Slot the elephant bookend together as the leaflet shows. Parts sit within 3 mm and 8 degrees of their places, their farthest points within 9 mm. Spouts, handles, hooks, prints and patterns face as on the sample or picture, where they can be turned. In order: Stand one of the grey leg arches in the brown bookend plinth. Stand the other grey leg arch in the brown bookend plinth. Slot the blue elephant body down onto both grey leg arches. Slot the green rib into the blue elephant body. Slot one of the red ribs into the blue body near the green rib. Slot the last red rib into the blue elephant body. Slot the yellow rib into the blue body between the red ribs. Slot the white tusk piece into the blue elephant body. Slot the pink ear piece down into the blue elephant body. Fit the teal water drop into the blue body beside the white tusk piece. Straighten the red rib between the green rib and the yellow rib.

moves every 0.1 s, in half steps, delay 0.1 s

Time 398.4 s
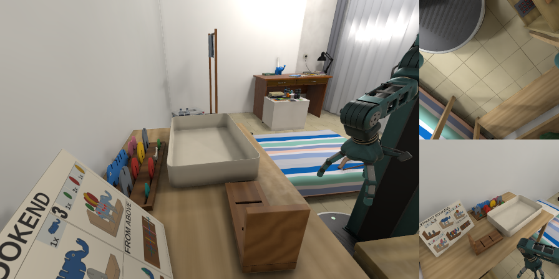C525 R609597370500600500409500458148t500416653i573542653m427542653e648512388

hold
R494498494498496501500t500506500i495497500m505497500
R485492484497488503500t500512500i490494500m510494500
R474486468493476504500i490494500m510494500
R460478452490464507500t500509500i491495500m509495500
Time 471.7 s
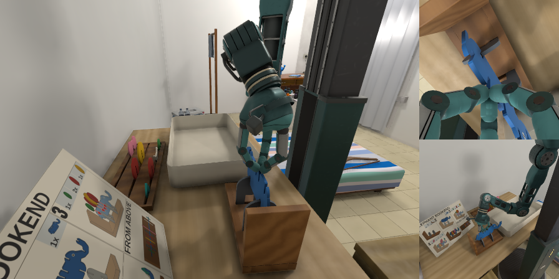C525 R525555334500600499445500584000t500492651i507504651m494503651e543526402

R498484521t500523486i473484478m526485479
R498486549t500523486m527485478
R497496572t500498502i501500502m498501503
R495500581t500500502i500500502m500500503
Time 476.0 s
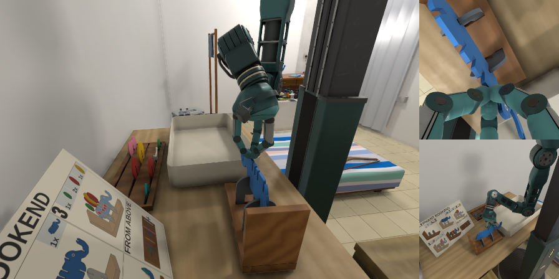C525 R524554347500600499445500584000t500494651i506503653m494503652e546527410

R506498431502500499500
R507500429
R506506444
R504510465t500520487i472484476m526485478
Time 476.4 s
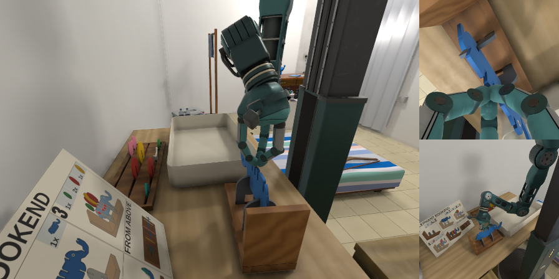C525 R525554333500600501445499584000t500494651i506503653m494503652e542526399

R502512485t500514492i479488484m519489486
R501514498t500507496i487492491m511494493
R501518504t500511494i482489487m516491489
R501522504t500519488i472484477m526485479
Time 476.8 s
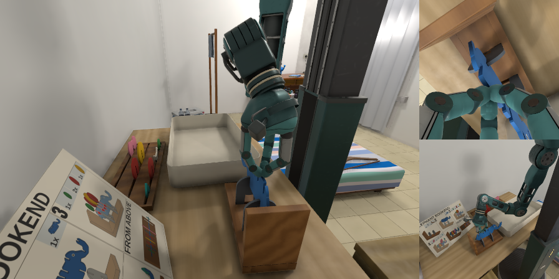C525 R526556330500600500445500584000t500494651i506504653m494504652e542526399

R500520500t500521486i470483474m528484476
R499518498m528484477
R499516496t500521487
Ri470483475
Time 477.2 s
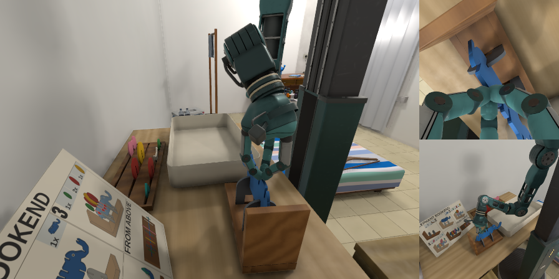C525 R526558329500600499445500584000t500494651i506503653m494503652e542526399

R499508498
R499502498
R499500498
hold
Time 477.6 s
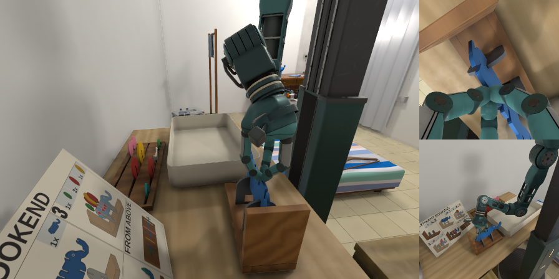C525 R526558329500600500445500584000t500494651i506503653m494503652e542526399

Rt500518490i474485480m524486482
Rt500515492i478487484m520488486
R501500502t500516491i477487483m521488485
R500494508t500517490i475486481m523487483
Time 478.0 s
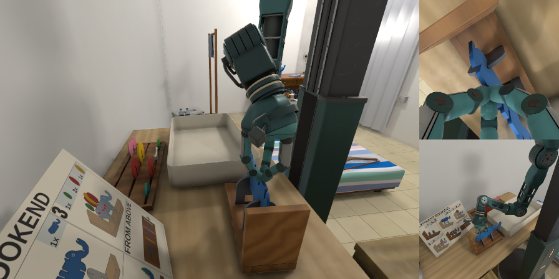C525 R526558329500600500445500584000t500494652i506503653m494503652e542526399

R499488517i474485480m524486482
R498490534t500518489i474485479m524486481
R499496552t500519488i473484478m525485480
R499500552t500520487i472484477m526485479
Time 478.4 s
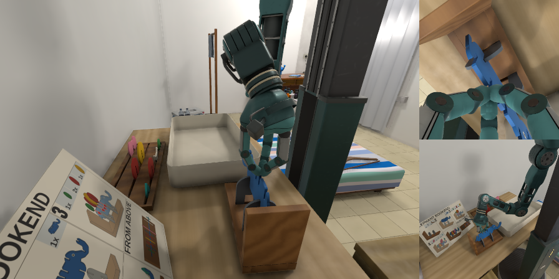C525 R525556334500600500445500584000t500494652i506503653m494503652e544527403

R498504540t500521487i471483476m527484478
R499510523t500520488i472484477m526485479
R500516508t500513492i480488485m519489487
R501520502t500506496i488493492m510494493
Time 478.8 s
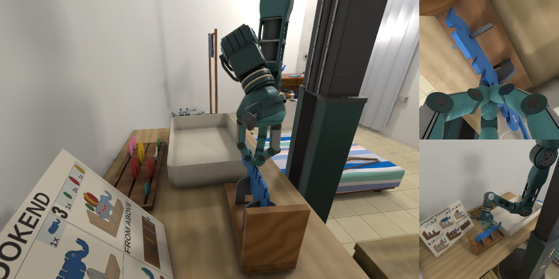C525 R525557342500600500445500584000t500494651i506503653m494503652e546527408

R501522504t500500499i495497497m503498498
R500524506t500507496i487492491m511494493
R500526506t500516491i477486482m521488484
R500526506t500522486i470483474m528484476
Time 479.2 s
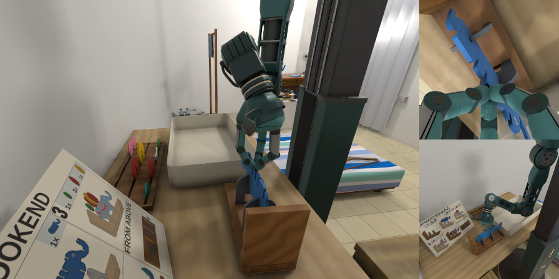C525 R525560342500600499445501584000t500493651i506504653m494504652e547527410

R502528508m528484477
R502524508t500521487
Ri470483475
R502514506
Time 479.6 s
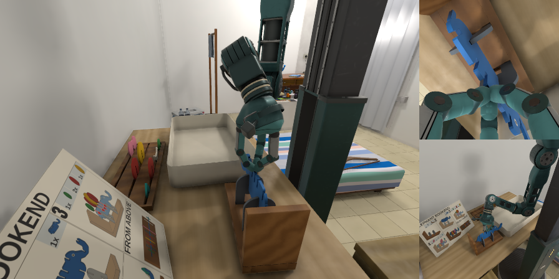C525 R525561342499600498445501583000t500494650i506503652m494503651e547527411

R499502504
R499488504
R501474502
R500474500m528484477
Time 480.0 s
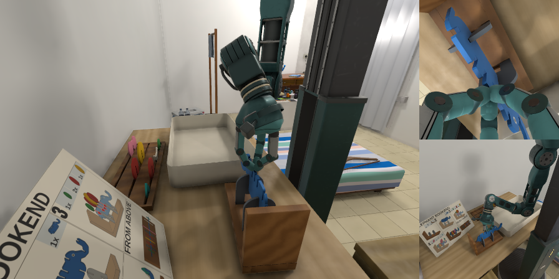C525 R525559343500600500445500584000t500494651i505503653m494503652e546527410

hold
hold
hold
R500484500t500519488i472484477m526485479
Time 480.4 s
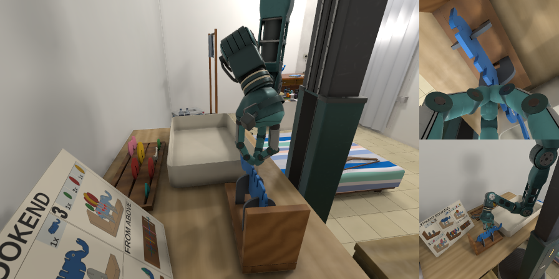C525 R525557343500600500445500584000t500494651i506503653m494503652e546527409

R495470506500504500500t500506494i487492488m512493489
R475476528500518500500t500487500i508505498m492505499
R454490554500532500500t500482501i519511500m481511501
R439506573500544500500t500481502
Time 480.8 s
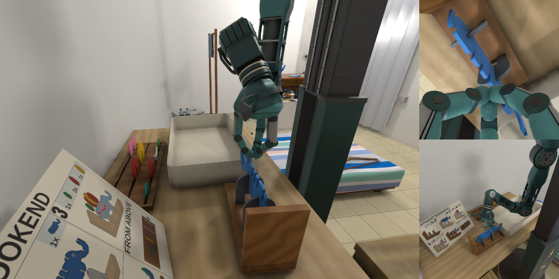C525 R522553347500600500453500588003t500489650i508504650m492504650e546527411

R430516580500550500500t500487502
R429522582501550502500
R429524582501550502500
R428524580502552501500
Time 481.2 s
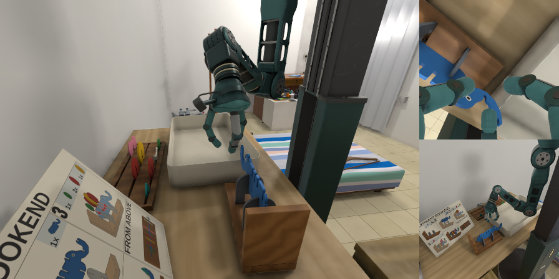C525 R505557366501600499491501600039t500472652i524514653m476514653e553528417

R427524581502552501500t500501500i499500500m501500500
R427524583502550501500
R427524583502550501500
R427522583501552502500
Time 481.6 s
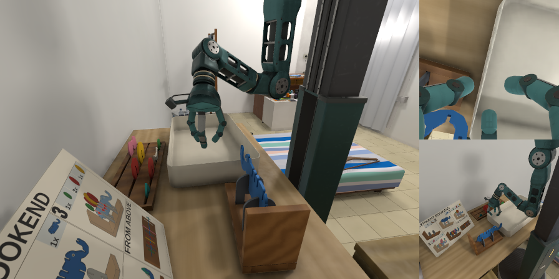C525 R492561381501600500524500597038t500473652i524514653m476514653e554528416

R427522583501552502500
R427524581502550501500
R427524581502550501500
R427522581502550501500
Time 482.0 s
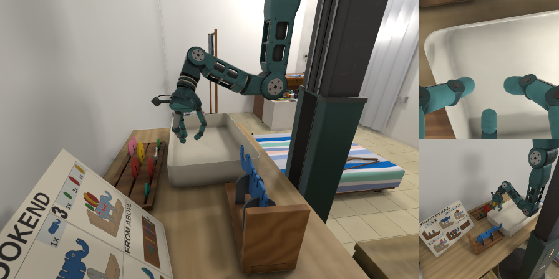C525 R477566399501600499558500581038t500473652i524514653m476514653e549528415

R427522583502552501500
R427522583502552501500
R427522583502550501500
R427522581502550501500
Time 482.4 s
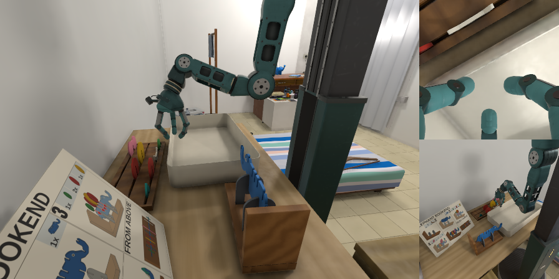C525 R460571419501600499587500550038t500473652i524514653m476514653e538527417

R428522580501550502500
R433522575501548502500
R440522564502542501500
R458526542502528501500
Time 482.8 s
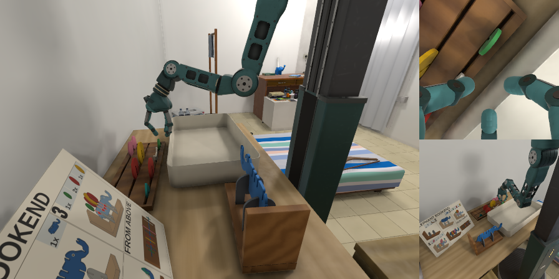C525 R446576435501600499598499517038t500473652i524514653m476514653e527524422

R477526522502514501500
R492516507
hold
hold
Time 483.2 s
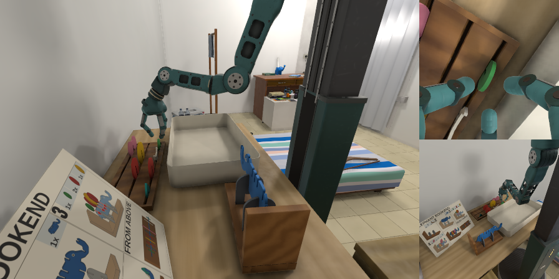C525 R443580438500600500599500511038t500473652i524514653m476514653e524523422

hold
hold
R501508502t500505500i495497500m504497500
R501516502
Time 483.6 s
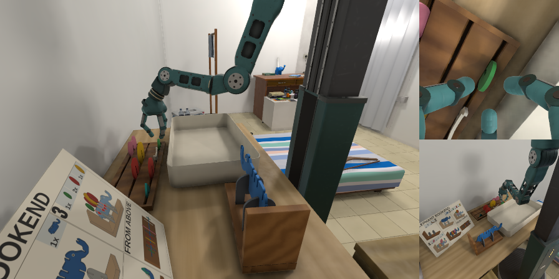C525 R443581438500600500599500511034t500475652i522513653m478513653e524523422

R501524502m505497500
R500528500t500505500i495497500m505497500
R500524500499500502500i495497500m505497500
R500516500t500505500i495497500m505497500
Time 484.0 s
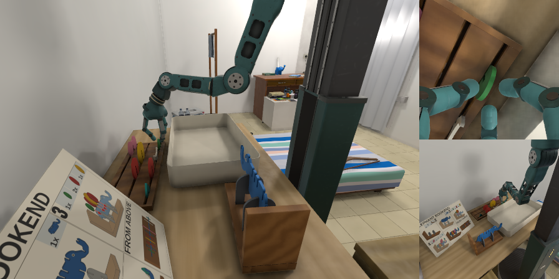C525 R443586438499600500599501511021t500481652i516509653m483510653e524523422

R502508499500500500500t500505500i495497500m505497500
Rt500505500i495497500m505497500
Rt500505500i495497500m505497500
Rt500505500i495497499m505497499
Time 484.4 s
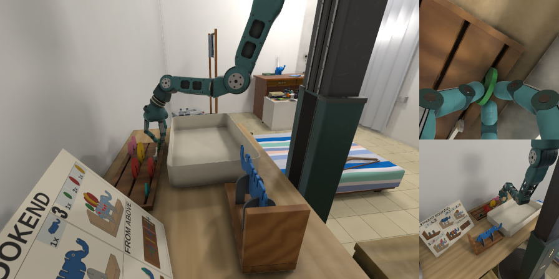C525 R443586438500600500599500511011t500486652i512507653m488507653e524523422

Rt500499500i495497499m505497499
Rt500499499i499500499m506497499
hold
Rt500502499i499499499m501499499
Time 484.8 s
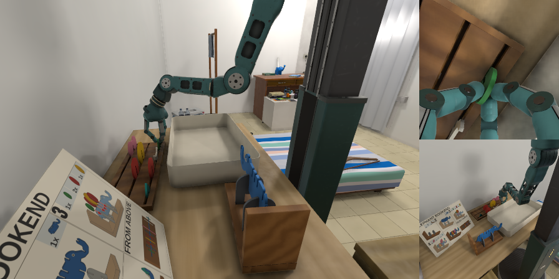C525 R443586438500600500599500511007t500484653i510506652m493504653e524523422

Rt500511495i488493493m510494493
Rt500520490i478487485m520488485
Rt500524486i473484479m526485478
Rm525485479
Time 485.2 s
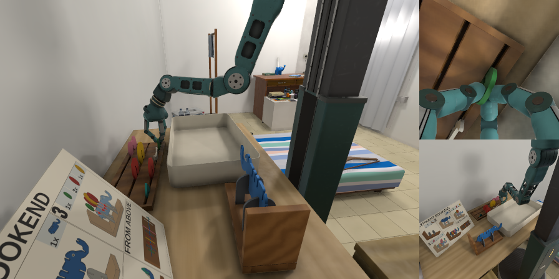C525 R443586438500600500599500511001t500487652i506503651m494503651e524523422

hold
R500494500
R500486500
R500476500
R500470500
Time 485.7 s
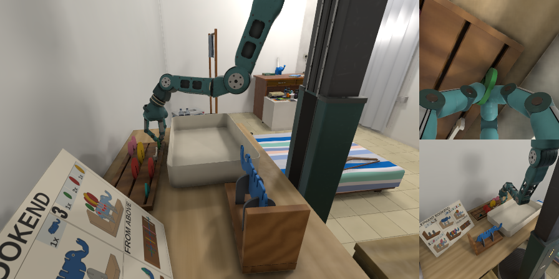C525 R443584438499600500599501511001t500487652i506503650m494503651e525523422

R500478500
hold
hold
hold
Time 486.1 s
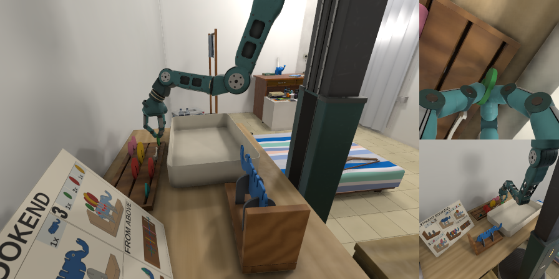C525 R443581438500600500599500511001t500487652i506503650m494503651e525524422

R500484500
R501466498
R509444487500496500500
R519434473500490500500
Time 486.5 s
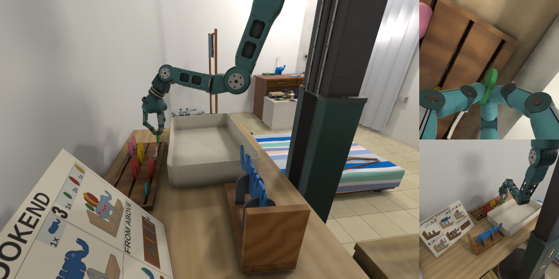C525 R444574437499600500599501513001t500487652i506503650m494503651e525524422

R535440452500480500500
R552454430498472501500
R562468416498468501500
R564478414500466500500
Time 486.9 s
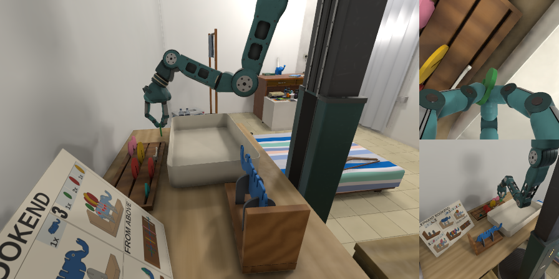C525 R455563421498600500594502533001t500487652i506503650m494503651e534526418

R564482414500466500500
R564482414498466499500
R564482414498466499500
R563484412498466499500
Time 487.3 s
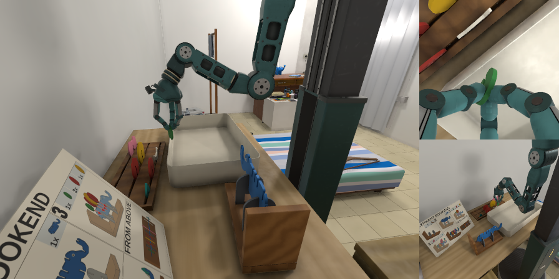C525 R467559405498600499585502553001t500487652i506503650m494503651e544527415

R564484414498468501500
R564482414498468501500
R564482414498466499500
R563482412498466499500
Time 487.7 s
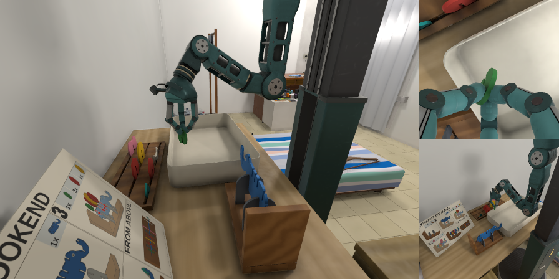C525 R483555384498600498567502575001t500487652i506503650m494503651e551528416

R563482412498466501500
R564482414498466501500
R564482414498468499500
R563482412498468499500
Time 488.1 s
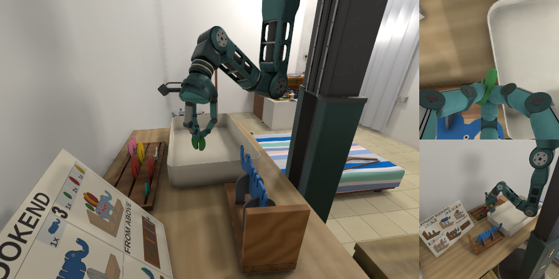C525 R495552368498600498549503587001t500487652i506503650m494503651e552528417

R563482412498466499500
R561482412498466499500
R561482412498466499500
R562482410498466501500
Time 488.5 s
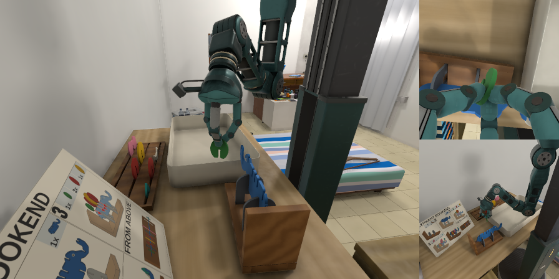C525 R510548347498600497522504597001t500487652i506503650m494503651e547528412

R562482410498468501500
R561484412498468499500
R557496420498470499500
R548508433498474499500
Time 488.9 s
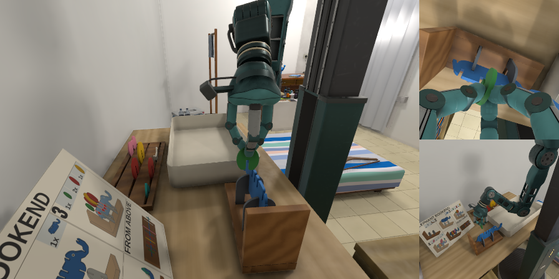C525 R523546329499600496500504600001t500487652i506503650m494503651e544526401

R529522458498484499500
R513530481
R503520497498498501500
hold
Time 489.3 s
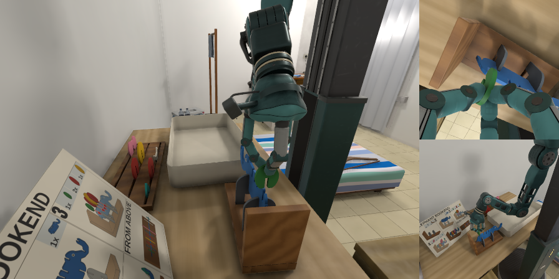C525 R526550325499600495494505600001t500487652i506503650m494503651e544526399

hold
R500502500
hold
hold
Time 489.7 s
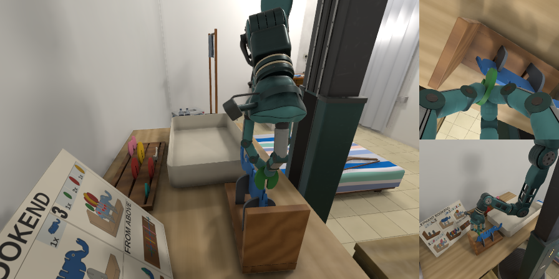C525 R526550325499600495494505600001t500487652i506503650m494503651e544526400

R501504502502502499500
R502508501502502501500
R502510501
R502510499
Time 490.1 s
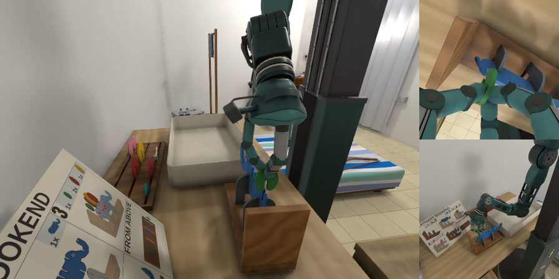C525 R526552325498600496495504600001t500487652i506503650m494503651e545526400

R500512500
R500516500
R500520500
R500524500
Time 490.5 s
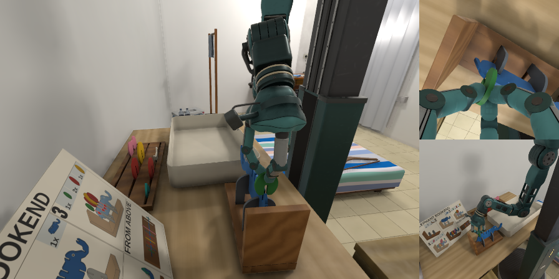C525 R526555325498600496495504600001t500487652i506503650m494503651e545526402

R500528500502500499500
R500530500
R500530500
R500528500
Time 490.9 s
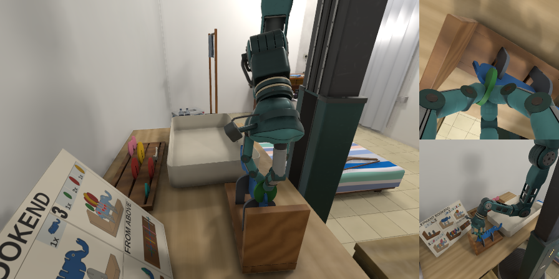C525 R526560324498600496495504600001t500487651i506503650m494503651e546527403

R499520502
hold
hold
Rt500517491i481489486m519489486
Rt500506497i493496496m507496496
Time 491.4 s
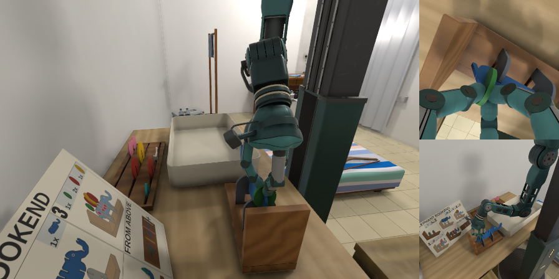C525 R526561325498600496495504600001t500487652i506503650m494503651e546527403

Rt500499500i501500500m499500500
Rt500499500m499501500
Rt500499500i501501500m498501500
Rt500499499i502501500m498501500
Rt500497499i503502500m497502500
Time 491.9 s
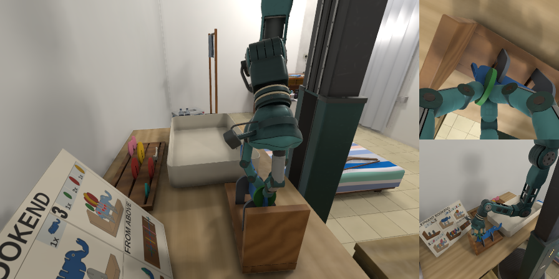C525 R526562325498600496495504600005t500483652i507504650m493504650e546527403

hold
Rm496502501
Rt500501500m498501501
R501500502t500503500i504502502
R501492502
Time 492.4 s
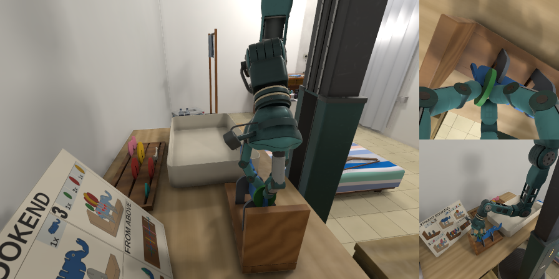C525 R526562325498600496495504600009t500482651i508504649m490506651e546527404

R500484500i504502503
R500478500t500502500i501501501
R500478500t500502500i499500500
R500486500m501500500
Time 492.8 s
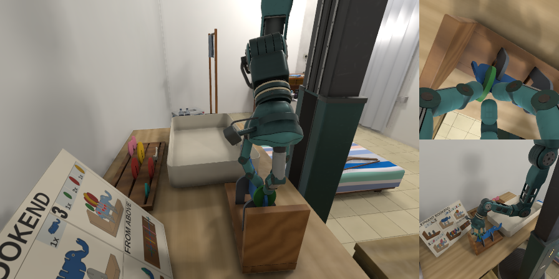C525 R526559325499600496495504600011t500484652i511507652m489506651e546527402

Ri501501500m498501500
Rt500499501i503502501m496502501
Rt500498501i504502501
Rt500502500i499500501m501500501
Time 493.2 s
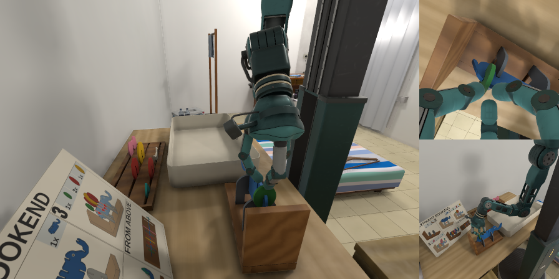C525 R526557325499600496495503600014t500484652i513507652m487508652e545526402

R500496500500492500500t500505500i497498501m503498501
R500492500500482500500
R501494498500470500500t500505500i495497500m504497500
R501498496502460499500t500505500i495497500m505497500
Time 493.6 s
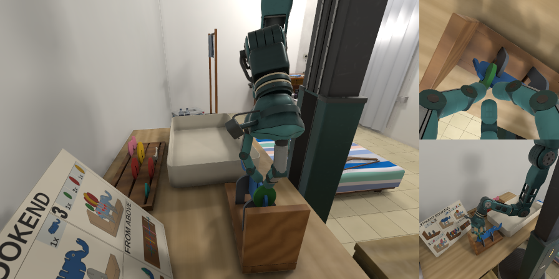C525 R526556325499600496486503599007t500488652i510506653m489506653e545526401

R499500496502452499500t500505500i495497500m505497500
R499500496502450499500t500505500i495497500m505497500
R499500496502450501500t500504498i494497497m505497497
R501500496502450501500t500505498i493496496m507496496
